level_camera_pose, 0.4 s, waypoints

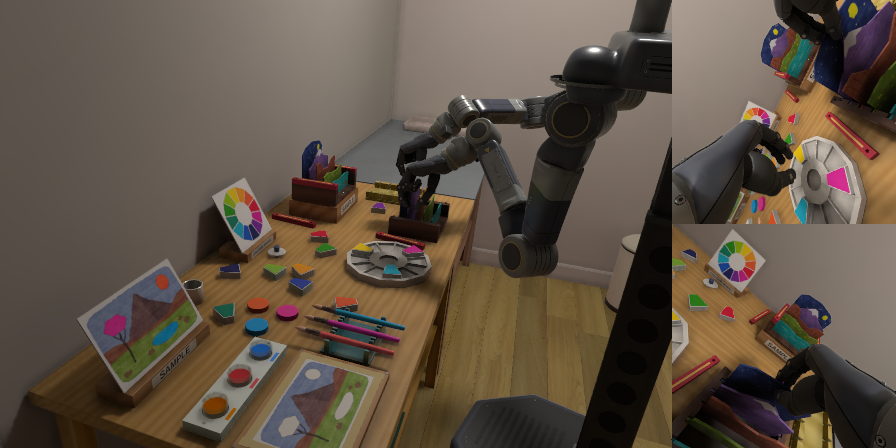R 228 468 1412, -7 100 3, -95 -8 30, 0, tips 15 39 124, 23 54 125, 6 53 125, -10 43 56, -22 42 51. L 209 468 1191, -29 92 -25, 81 10 -58, 12, tips 15 -33 125, 23 -60 126, 6 -61 125, -10 -40 66, -22 -39 60. Base. Camera 621, 1 41 91, 100 -4 0
R557617603493600503405492530000t500500500i500500500m500500500r500500500l500500500 L552617548471592475581510442012t500500500i500500500m500500500r500500500l500500500 B500500500

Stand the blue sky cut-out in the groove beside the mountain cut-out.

R557618603493600503405492530008t500495500i500506500m500505500 Ll501500499
